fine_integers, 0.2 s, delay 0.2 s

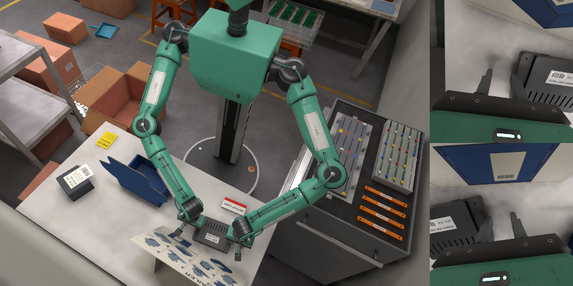R 616 79 20, 1 -3 -100, 3 -100 3, 37. L 604 301 23, 0 2 -100, 4 -100 -2, 37. Base. Camera 955 277 1249, -53 -19 -82, -41 91 5
61610,7948,2001,31125,467,203,3701,60394,30103,2309,-31187,-564,-64,3717,0,0,0

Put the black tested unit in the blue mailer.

61417,8727,8633,31267,515,210,4033,60383,29331,8917,-31363,-423,-63,4054,7,-2,0
